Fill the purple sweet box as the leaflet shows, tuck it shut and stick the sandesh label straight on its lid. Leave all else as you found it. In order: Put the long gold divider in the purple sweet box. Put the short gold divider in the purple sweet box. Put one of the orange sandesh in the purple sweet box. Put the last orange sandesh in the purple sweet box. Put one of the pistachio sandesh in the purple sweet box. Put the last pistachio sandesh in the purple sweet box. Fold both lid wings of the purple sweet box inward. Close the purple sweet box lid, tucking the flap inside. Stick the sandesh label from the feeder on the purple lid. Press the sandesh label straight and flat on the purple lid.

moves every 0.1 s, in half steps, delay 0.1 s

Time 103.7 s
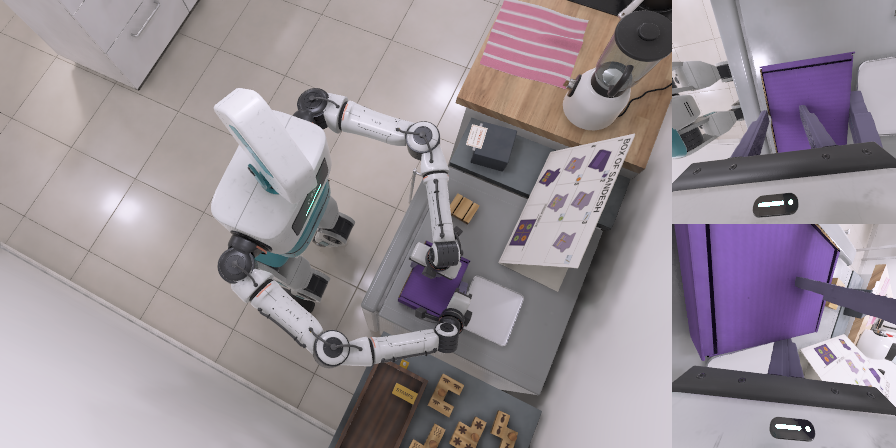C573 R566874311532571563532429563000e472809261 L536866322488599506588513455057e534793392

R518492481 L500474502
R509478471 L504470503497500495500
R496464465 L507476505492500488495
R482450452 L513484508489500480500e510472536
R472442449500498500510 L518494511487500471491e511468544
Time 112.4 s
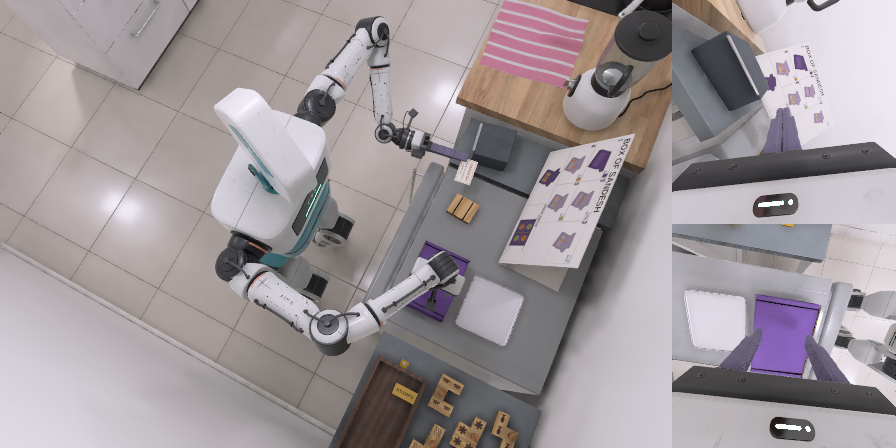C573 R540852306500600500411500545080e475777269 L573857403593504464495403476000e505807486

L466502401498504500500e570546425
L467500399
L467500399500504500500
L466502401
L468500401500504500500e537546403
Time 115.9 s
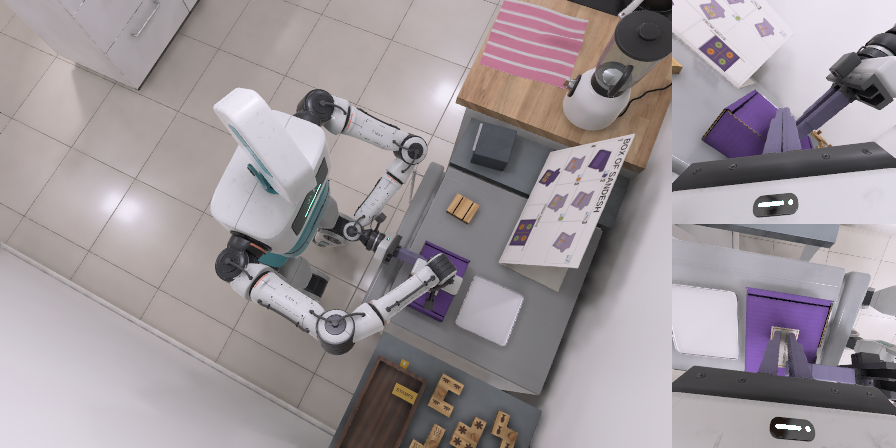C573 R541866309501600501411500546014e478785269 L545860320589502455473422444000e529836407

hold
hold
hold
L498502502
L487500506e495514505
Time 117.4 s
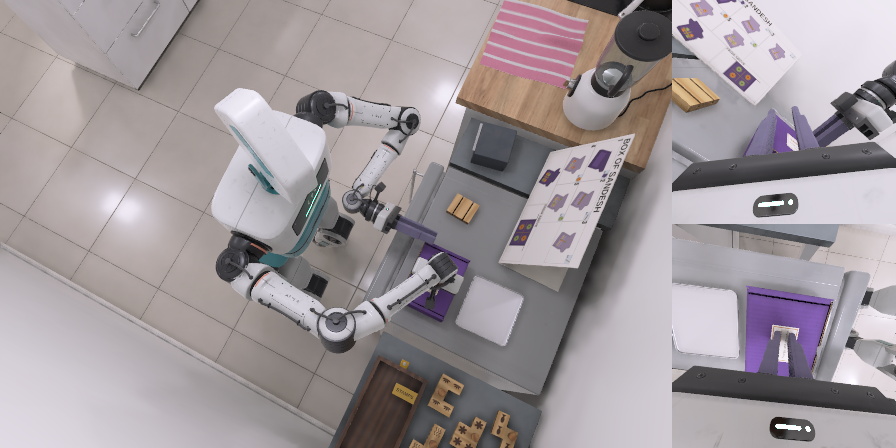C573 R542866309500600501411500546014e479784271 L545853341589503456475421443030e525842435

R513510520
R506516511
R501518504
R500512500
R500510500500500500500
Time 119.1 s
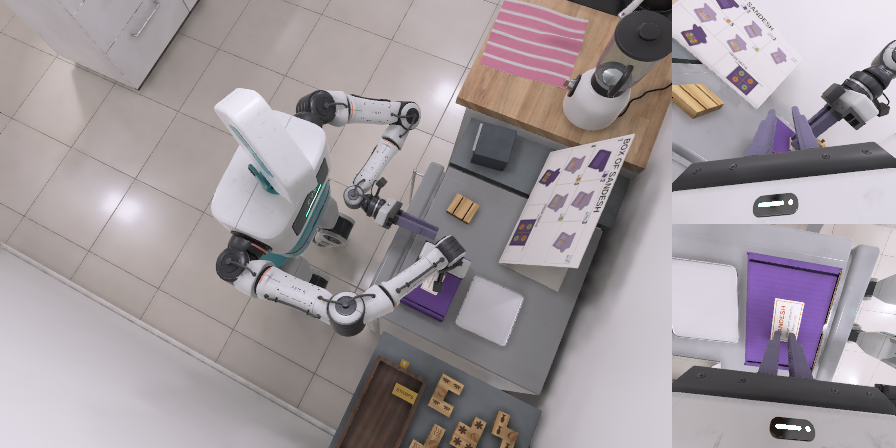C573 R547867320500600501411500546014e484786280 L546851345590503456475421444030e525841438

R500512500
hold
R500510500
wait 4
L504502501
hold
hold
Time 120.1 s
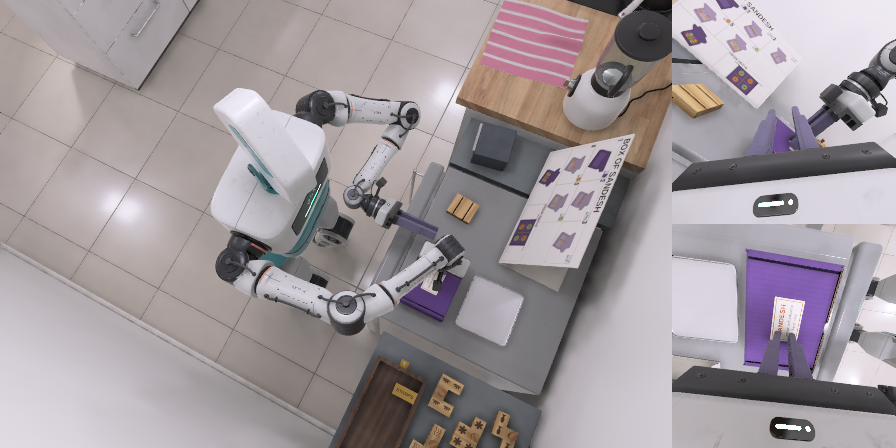C573 R547867320501600500411501546014e484787280 L546851345590503456475421444030e525841438

hold
R500490500 L506492511500500500508
R498470498500500500510e496478499 L514484527500500500526
R494442489500500500500e489464492 L520472546
R486428477500500500538e481458480 L522462561500500500540
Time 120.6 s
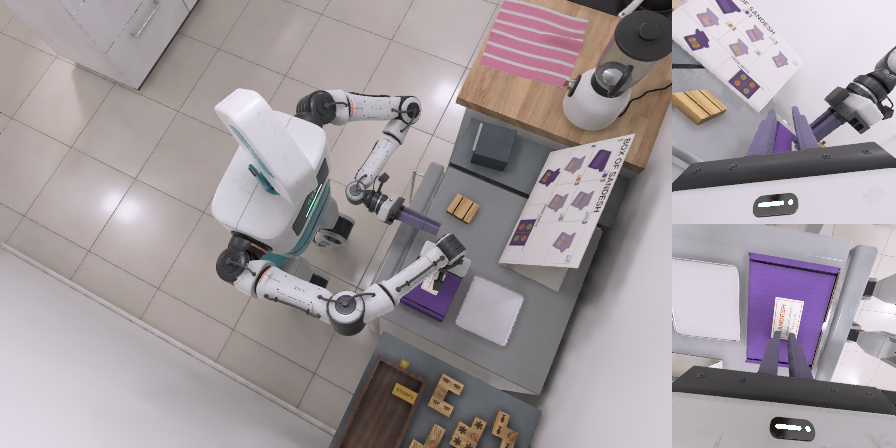C573 R547863319501600500411501546014e484785280 L548849349590503456475421444037e526839441

R475426455 L525460565500500500525
R467430435500500500540 L526464561500500498510
R463432431502500502540 L520472548
R465438435502500502534 L515482531
R474454451 L510492514
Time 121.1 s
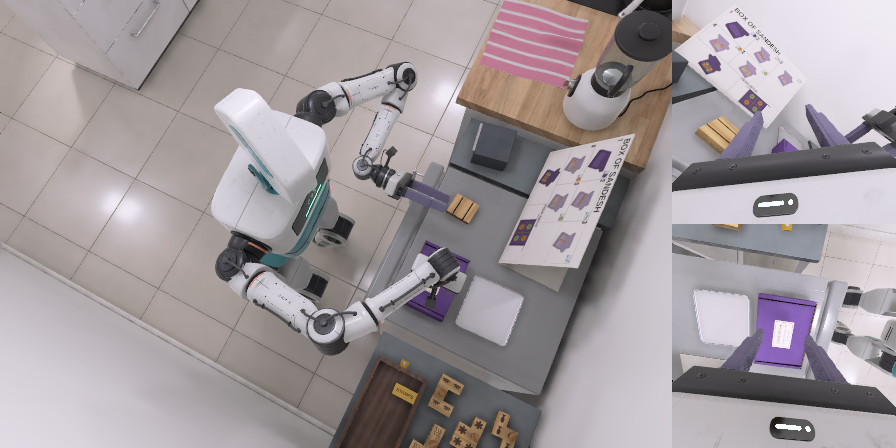C573 R539843305501600501411500546087e474774269 L554840364589503455474422443079e523826462

R483470467e478480484
R491486484e487486494 L500500500
hold
hold
R502500500
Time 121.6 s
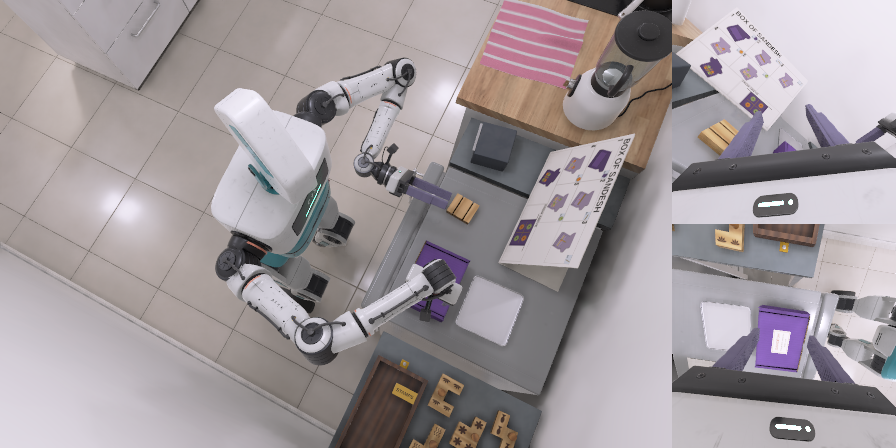C573 R536837299500600501411500546090e468771264 L555839366590503456474422443079e522825464

hold
hold
hold
hold
hold
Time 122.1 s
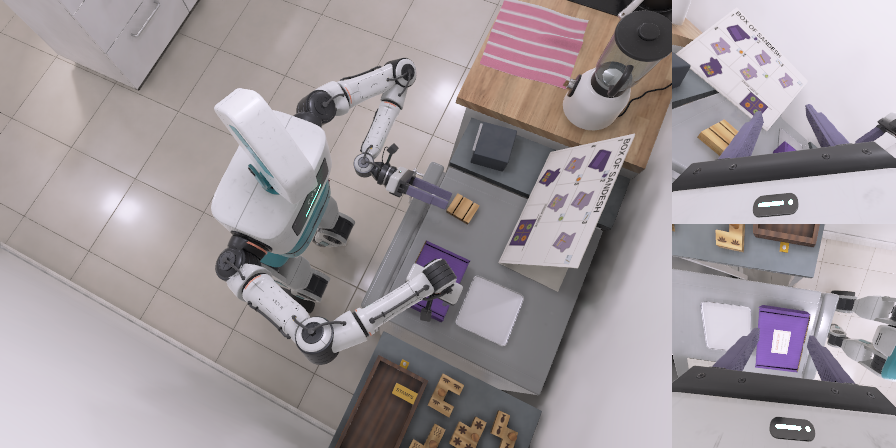C573 R536837299500600501411500546090e469771264 L555839366590502456474422443079e522825464

hold
hold
hold
hold
hold
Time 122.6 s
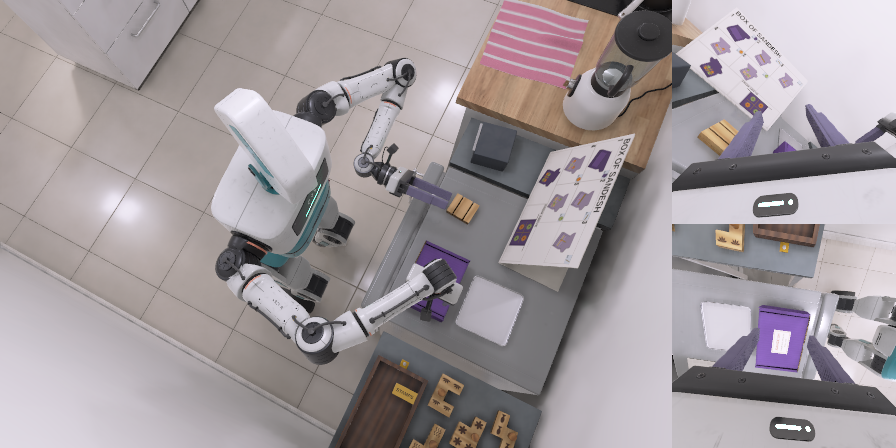C573 R536837299500600501411500546090e469771264 L555839366590502456474422443079e522825464

done
